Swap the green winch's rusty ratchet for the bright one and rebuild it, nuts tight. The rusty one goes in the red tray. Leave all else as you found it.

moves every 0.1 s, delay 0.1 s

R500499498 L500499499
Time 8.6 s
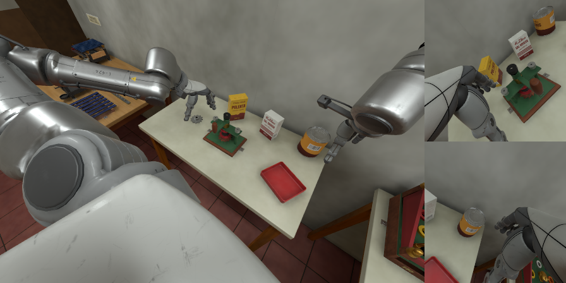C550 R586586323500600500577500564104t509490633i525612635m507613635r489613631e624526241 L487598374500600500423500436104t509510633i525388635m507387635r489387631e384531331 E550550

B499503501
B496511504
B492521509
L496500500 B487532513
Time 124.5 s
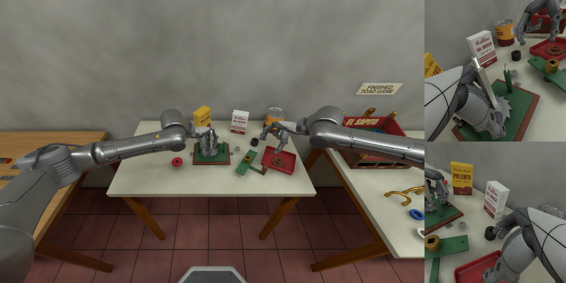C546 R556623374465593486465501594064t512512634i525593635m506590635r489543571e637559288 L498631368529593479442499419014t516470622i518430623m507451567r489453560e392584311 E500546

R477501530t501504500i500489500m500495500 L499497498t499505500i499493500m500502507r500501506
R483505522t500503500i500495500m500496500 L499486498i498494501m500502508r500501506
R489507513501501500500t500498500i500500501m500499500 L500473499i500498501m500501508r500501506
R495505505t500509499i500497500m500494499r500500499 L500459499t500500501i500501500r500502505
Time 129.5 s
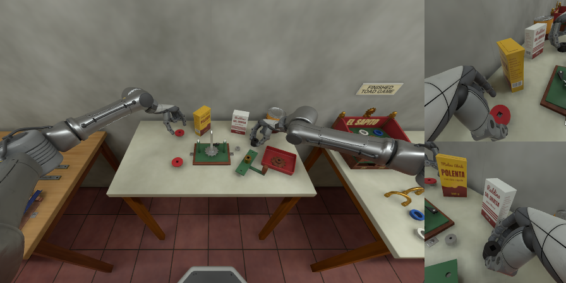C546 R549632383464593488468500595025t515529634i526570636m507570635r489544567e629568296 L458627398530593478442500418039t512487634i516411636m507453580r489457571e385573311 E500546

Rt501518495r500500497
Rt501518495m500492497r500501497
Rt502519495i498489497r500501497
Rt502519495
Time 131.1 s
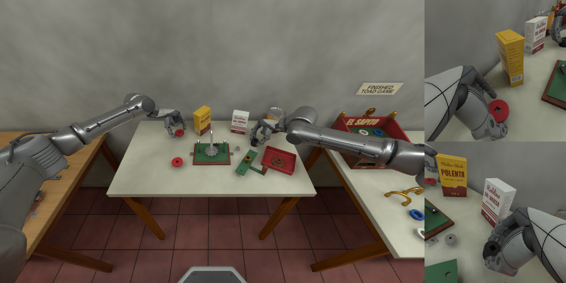C546 R549632383464593488468500595025t515529634i526570636m507570635r488546560e629568296 L458631399531593479442500418034t513485634i516417636m507453580r489457571e386576311 E500546

Rt502523493 Lt501498500i500505500
Rt502523493 Lt501497500i500505500
Rt502523493 Lt501496500i500505500
Rt502523493 Lt501496500i500502500
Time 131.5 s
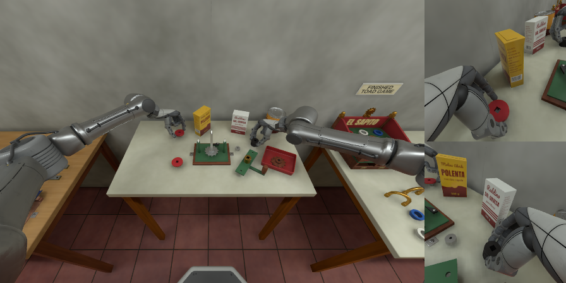C546 R549632383464593488468500595025t515529634i526570636m507570635r488546560e629568296 L458631399531593479442501418028t513482634i517422636m507453580r489457571e386576311 E500546

Rt502523493 Lt500495500i500506499
Rt502523493 Lt501486498i502515496m500500497r500500497
Rt502523493 Lt502477495i503525493
Rt502523493 Lt502474494i503525492m500500496r500500497
Rt502523493 Lt502473493i503526492m500500497r500500497
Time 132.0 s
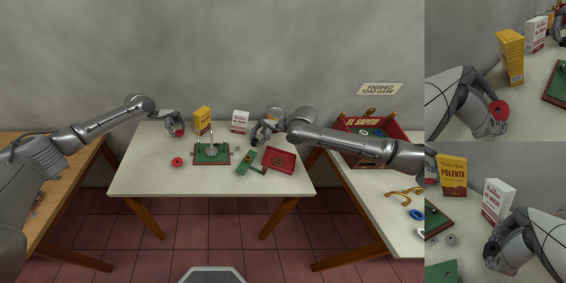C546 R549632383464593488468500595025t515529634i526570636m507570635r488546560e629568296 L458631399531593479442500418026t513481634i517424635m507453577r489456569e386576311 E500546

Rt502523493 Lt502473494m500500497r500500497
Rt502523493 Lt502474494m500500497r500500497
Rt502523493 Lt502474494m500500497r500499497
Rt502523493 L500496499t502473493m500500497r500499497
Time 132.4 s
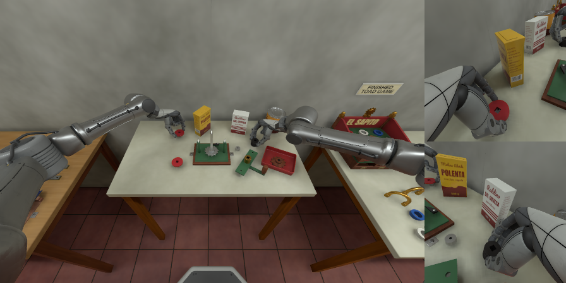C546 R549632383464593488468500595025t515529634i526570636m507570635r488546560e629568296 L458631399531593479442500418026t513481634i516424635m507453573r489456565e386576311 E500546

Rt502523493 L500493499t502473493m500500497r500499497
Rt502523493 L500490499t502473493m500500497
Rt502523493 L500486498t502474494m500499498r500499498
Rt502523493 L501474498t502474494m500499498
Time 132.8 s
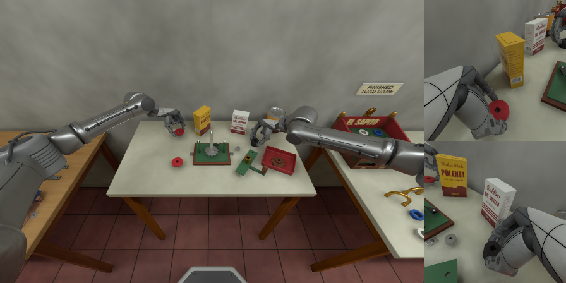C546 R549632383464593488468500595025t515529634i526570636m507570635r488546560e629568296 L458629399531593479442500418025t514480634i516424635m507453569r489455562e386574311 E500546

Rt502523493 L503462496t502474494m500499499r500498499
Rt502523493 L508454492499500500500t502474494m500499499
Rt502523493 L514452488t502474494e496475505
Rt502523493 L521454483t502474494
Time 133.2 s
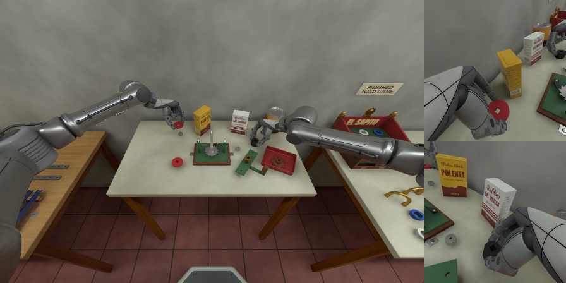C546 R549632383464593488468500595025t515529634i526570636m507570635r488546560e629568296 L461613396531593478443500418026t514480634i516424635m507452568r489453560e383566312 E500546

Rt502523493m500491497 L527459479500500500500t502473494
Rt502523493 L532466475t502474494
Rt502523493 L536473472t501474494
Rt502523493 L539480470t501474494
